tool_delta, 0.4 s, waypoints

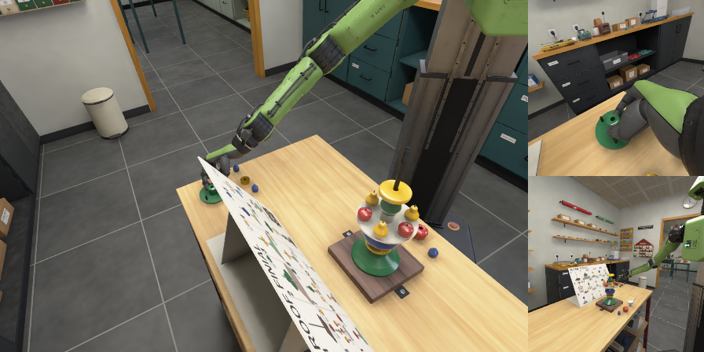R -199 605 629, -23 72 -66, -94 0 33, 10, tips 16 29 124, 16 64 125, 7 44 71, -10 40 63. Camera 1403, -5 67 74, 100 8 0

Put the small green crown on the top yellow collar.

R502499499500500500490t502522493i503480493m500500495r500501495
